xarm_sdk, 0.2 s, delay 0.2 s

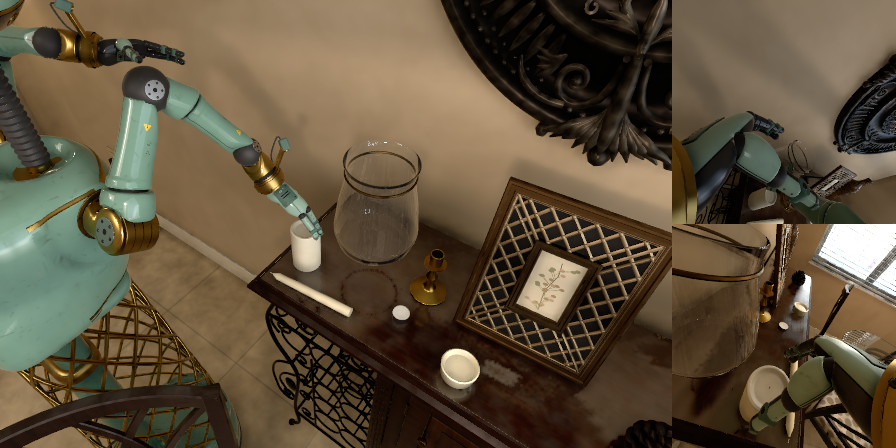R 382 -308 147, 34 4 -94, -22 -97 -12, 81, tips 13 -10 103, 18 89 104, 3 90 105. L 322 -25 459, 9 -100 -3, -94 -9 32, 81, tips 13 10 103, 18 -89 104, 3 -89 105. Camera -139 -765 828, 57 41 -71, 59 -81 1
right.set_servo_cartesian([382.3, -307.6, 147.1, -172.7, -19.0, -15.3])
right.set_gripper_position(850)
right.move_thumb(12.6, -10.4, 103.3)
right.move_index(17.8, 89.0, 104.3)
right.move_middle(3.4, 89.6, 105.3)
left.set_servo_cartesian([321.9, -25.2, 458.7, 94.8, -71.5, 0.6])
left.set_gripper_position(850)
left.move_thumb(12.7, 10.3, 103.3)
left.move_index(17.8, -89.0, 104.3)
left.move_middle(3.4, -89.5, 105.3)

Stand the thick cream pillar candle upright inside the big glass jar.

right.set_servo_cartesian([382.6, -307.7, 113.0, -172.5, -19.0, -17.6])
right.move_thumb(12.6, -10.3, 103.3)
left.set_servo_cartesian([322.7, -25.0, 458.5, 94.8, -71.6, 0.6])
